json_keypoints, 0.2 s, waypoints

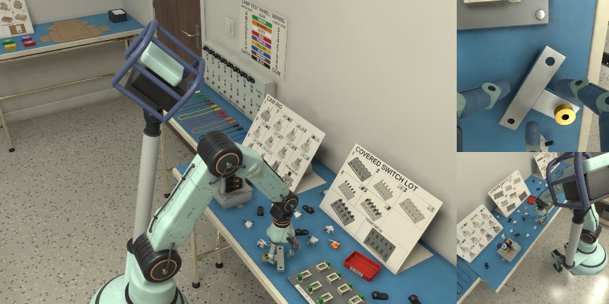R 368 157 41, -1 0 -100, -99 15 1, 56, tips 0 -36 147, 31 18 147, -31 18 146. Base. Camera 88 -1042 1284, 7 83 -55, 100 -9 -1
{"arm": {"points": [368.9, 156.5, 161.3, 405.4, 150.8, 40.9, 330.4, 162.5, 41.6], "thumb": [0.0, -36.2, 146.7], "index": [31.0, 17.7, 146.8], "middle": [-31.2, 17.9, 146.4]}, "base": [0.0, 0.0, 0.000]}

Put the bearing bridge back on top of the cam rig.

{"arm": {"points": [368.9, 156.5, 148.4, 405.8, 150.8, 28.2, 330.3, 162.6, 28.7], "thumb": [0.0, -36.0, 146.1], "index": [31.4, 18.5, 146.7], "middle": [-31.4, 18.2, 146.4]}}
